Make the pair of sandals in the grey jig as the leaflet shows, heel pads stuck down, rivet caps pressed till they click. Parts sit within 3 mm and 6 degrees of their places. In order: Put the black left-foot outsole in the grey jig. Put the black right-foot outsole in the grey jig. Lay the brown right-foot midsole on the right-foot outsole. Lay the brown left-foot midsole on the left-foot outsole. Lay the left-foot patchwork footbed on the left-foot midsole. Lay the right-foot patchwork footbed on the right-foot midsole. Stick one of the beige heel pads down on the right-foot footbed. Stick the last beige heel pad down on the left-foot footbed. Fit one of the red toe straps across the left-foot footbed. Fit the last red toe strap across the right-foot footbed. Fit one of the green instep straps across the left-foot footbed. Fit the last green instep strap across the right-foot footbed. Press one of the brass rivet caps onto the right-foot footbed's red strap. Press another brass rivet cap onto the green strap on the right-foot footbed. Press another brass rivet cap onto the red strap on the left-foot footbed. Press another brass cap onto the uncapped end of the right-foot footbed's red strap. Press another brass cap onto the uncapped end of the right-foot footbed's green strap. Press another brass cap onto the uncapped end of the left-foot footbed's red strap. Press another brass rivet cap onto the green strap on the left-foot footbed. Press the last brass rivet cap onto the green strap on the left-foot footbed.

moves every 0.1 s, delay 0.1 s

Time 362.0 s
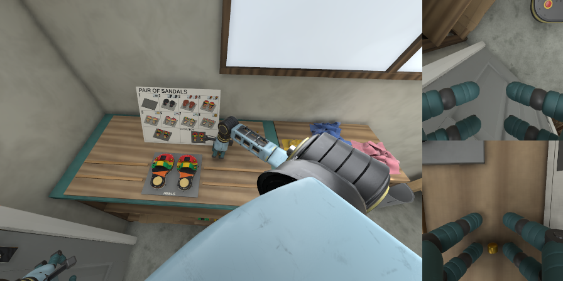C553 R507672357481598502506500600015t518485631i519515631m481517631r481484631e568609300 L392652236489598513563517424022t519519609i519481609m481481609r481519609e452618178 E460553

Rt500505500i500494500m500495500r500505500
Rt500505500i500494500m500495500r500505500
Rt500505500i500494500m500495500
Rt500505500i500494500m500494500r500505500
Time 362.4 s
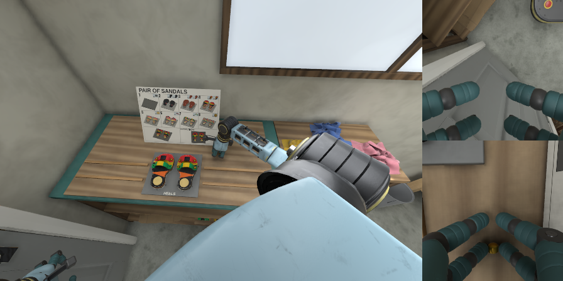C553 R507672357481598502506499600004t518490631i519510631m481514631r481488631e568609300 L392652236489598513563517424022t519519609i519481609m481481609r481519609e452618178 E460553

Rt500505500i500495500m500494500r500505500
Rt500501499i500498499m500497499r500501499
Rt500503498i500494497m500493497r500506497
Rt500502498i500495497m500494497r500504497
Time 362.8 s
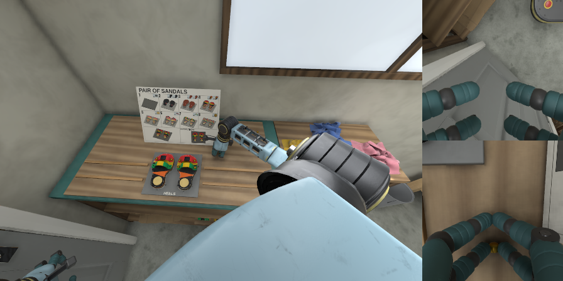C553 R507672357481598502506499600000t518493631i519506631m481513632r481490631e568609300 L392652236489598513563517424022t519519609i519481609m481481609r481519609e452618178 E460553

Rr500504498
hold
hold
hold
